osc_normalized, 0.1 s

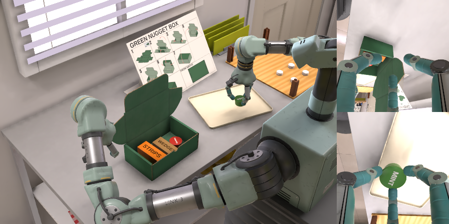R 476 -314 95, 0 0 -100, 87 -50 0, 43, tips 0 -29 146, 26 15 146, -25 15 146. L 524 322 220, 24 -34 -91, 56 82 -16, 45, tips 0 30 146, 27 -15 147, -26 -15 147. Base. Camera -322 890 1164, 55 -55 -63, -70 -71 0

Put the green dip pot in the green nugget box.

[-0.001, 0.174, 0.026, 0.000, 0.000, 0.000, 0.61, 0.000, 0.000, 0.000, 0.000, 0.000, 0.000, 0.000, 0.000, 0.000, 0.001, 0.002, -0.001, 0.000, 0.000, 0.000, 0.37, 0.000, 0.000, 0.000, 0.000, 0.000, 0.000, 0.000, 0.000, 0.000, 0.000, 0.000, 0.000]
